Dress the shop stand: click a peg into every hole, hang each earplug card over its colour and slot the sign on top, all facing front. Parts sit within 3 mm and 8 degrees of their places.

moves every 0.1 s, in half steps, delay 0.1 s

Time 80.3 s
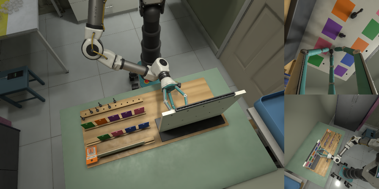C563 R542688319528499404499400501024t500482699i516509699m484509700e439657396

R491498542e482500509
R487498556503500501500e478504515
R485498561507502502500e474506521
R484494558515502501500
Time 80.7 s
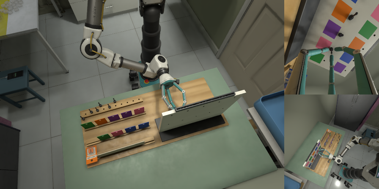C563 R539688327528500404500400500024t500482699i516509699m484509700e435657399

R470494546525504503500
R453492535533506502500
R434492528540508504500
R421492524543508505500e421468513
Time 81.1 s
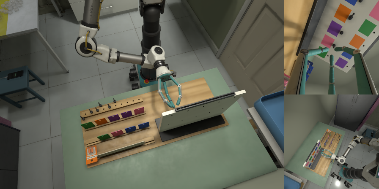C563 R532688333525517405501402482024t500482699i516509699m484509700e427656402

R414492520545508506500e420458509
R412492517547508505500e421452507
R412492517547510505500e422448509
R412492517547510505500e426444507
